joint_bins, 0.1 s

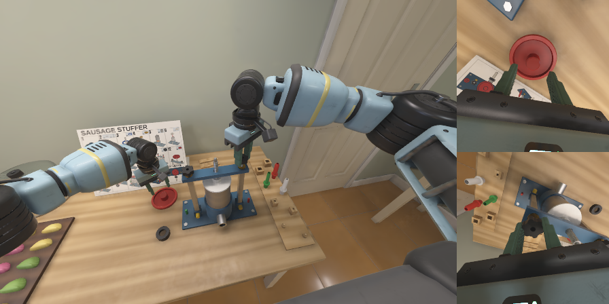R joints 121 31 -89 95 98 -95 -150, 509 -133 1045, 1 0 -100, -57 82 0, 32. L joints 103 21 -97 60 87 -76 -115, 620 181 839, 1 0 -100, -43 90 0, 54. Torso joints 441. Base. Head -12 40. Camera 177 -18 1363, 75 -16 -64, -21 -98 0

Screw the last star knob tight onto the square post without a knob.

127 128 128 128 127 128 128 54 128 128 128 128 128 128 128 126 128 128 128 128 128 128
